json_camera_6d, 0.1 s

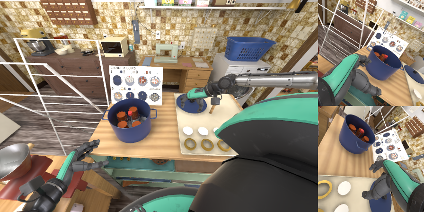R 174 9 579, 4 66 75, -87 -35 35, 72, tips 15 3 124, 24 90 125, 6 90 126, -10 40 66, -22 40 59. L -235 184 424, 68 -4 74, 63 54 -56, 90, tips 15 6 124, 21 -99 126, 4 -100 125, -12 -100 122, -28 -100 105. Base. Head -32 42. Camera 599, 1 -73 -68
{"right": {"position": [0.174, 0.009, 0.579], "rotation": [-0.496, 0.663, -0.560, -0.867, -0.350, 0.354], "gripper": 0.072, "thumb": [0.015, 0.003, 0.124], "index": [0.024, 0.090, 0.125], "middle": [0.006, 0.090, 0.126], "ring": [-0.010, 0.040, 0.066], "little": [-0.022, 0.040, 0.059]}, "left": {"position": [-0.235, 0.184, 0.424], "rotation": [0.376, -0.843, -0.386, 0.634, 0.537, -0.556], "gripper": 0.090, "thumb": [0.015, 0.006, 0.124], "index": [0.021, -0.099, 0.126], "middle": [0.004, -0.100, 0.125], "ring": [-0.012, -0.100, 0.122], "little": [-0.028, -0.100, 0.105]}, "base": [0.000, 0.000, 0.000], "head": [-0.550, 0.739]}

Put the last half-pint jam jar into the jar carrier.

{"right": {"position": [0.245, 0.003, 0.588], "rotation": [-0.727, 0.554, -0.407, -0.682, -0.507, 0.528], "gripper": 0.072, "thumb": [0.015, 0.003, 0.124], "index": [0.024, 0.090, 0.125], "middle": [0.006, 0.090, 0.126], "ring": [-0.010, 0.041, 0.065], "little": [-0.022, 0.040, 0.059]}, "left": {"position": [-0.235, 0.184, 0.424], "rotation": [0.376, -0.843, -0.385, 0.635, 0.537, -0.556], "gripper": 0.090, "thumb": [0.015, 0.006, 0.124], "index": [0.021, -0.099, 0.126], "middle": [0.004, -0.100, 0.125], "ring": [-0.012, -0.100, 0.122], "little": [-0.028, -0.099, 0.104]}, "base": [0.000, 0.000, 0.000], "head": [-0.550, 0.738]}
